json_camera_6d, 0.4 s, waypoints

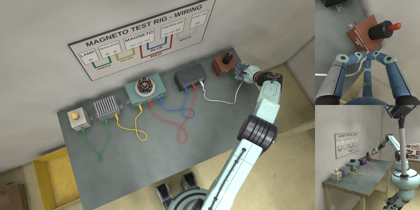R 447 -196 1186, -27 -39 88, 67 -73 -12, 7, tips 0 -13 146, 7 4 144, -12 7 146. Base. Camera 2003, 1 -32 -95
{"arm": {"position": [0.447, -0.196, 1.186], "rotation": [-0.687, -0.558, -0.465, 0.673, -0.731, -0.117], "gripper": 0.007, "thumb": [0.000, -0.013, 0.146], "index": [0.007, 0.004, 0.144], "middle": [-0.012, 0.007, 0.146]}, "base": [0.000, 0.000, 0.000]}

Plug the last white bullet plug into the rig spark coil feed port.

{"arm": {"position": [0.438, -0.220, 1.201], "rotation": [-0.687, -0.558, -0.465, 0.672, -0.731, -0.117], "gripper": 0.000, "thumb": [0.000, -0.010, 0.144], "index": [0.006, 0.003, 0.144], "middle": [-0.009, 0.003, 0.144]}, "base": [0.000, 0.000, 0.000]}
